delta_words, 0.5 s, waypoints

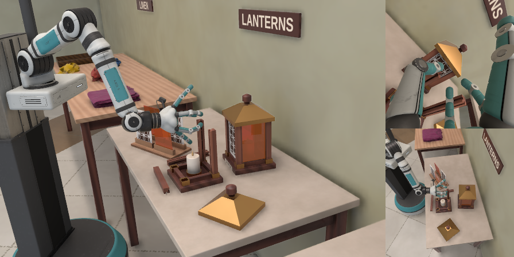R -19 494 1404, 94 10 32, 32 -1 -95, 52, tips 0 -34 147, 112 -37 129, 20 28 147, -21 28 147, -113 -37 129. Base. Camera 730, -3 36 93, 100 7 0

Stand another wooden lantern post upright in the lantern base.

R left 38 down 33 away 25 tipnear 22 cw 14 tipleft 20 open 1t500500500i500500500m501500500r500500499l500500500 B500500500
